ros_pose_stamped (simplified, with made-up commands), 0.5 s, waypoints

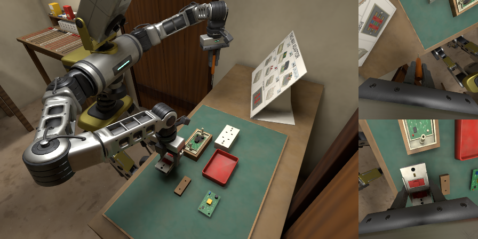R 381 -184 71, 0 0 -100, 99 -17 0, 51. L 400 240 236, 0 1 -100, -79 -62 0, 15. Base. Camera 618 -555 668, -33 65 -68, 91 41 -5
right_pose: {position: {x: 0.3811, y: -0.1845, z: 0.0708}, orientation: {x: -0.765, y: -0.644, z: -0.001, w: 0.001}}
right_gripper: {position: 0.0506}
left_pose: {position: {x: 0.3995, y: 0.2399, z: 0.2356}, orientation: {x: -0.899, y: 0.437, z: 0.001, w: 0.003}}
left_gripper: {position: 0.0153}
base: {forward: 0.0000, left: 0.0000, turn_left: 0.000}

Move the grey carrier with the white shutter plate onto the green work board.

right_pose: {position: {x: 0.3810, y: -0.1841, z: 0.0256}, orientation: {x: -0.765, y: -0.644, z: -0.004, w: 0.000}}
right_gripper: {position: 0.0404}
left_pose: {position: {x: 0.3994, y: 0.2399, z: 0.2357}, orientation: {x: -0.899, y: 0.437, z: 0.001, w: 0.003}}
left_gripper: {position: 0.0000}
base: {forward: -0.0006, left: 0.0000, turn_left: 0.000}
